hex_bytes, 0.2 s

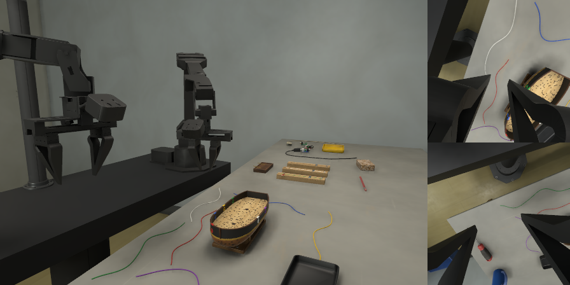R -243 152 514, -1 100 -2, 55 2 84, 66. L -25 220 803, 1 100 1, 96 0 -27, 26. Camera 355, 0 19 98, 100 1 0

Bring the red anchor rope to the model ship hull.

8027FE8048008008000007AF84C99D80B7E0A96997
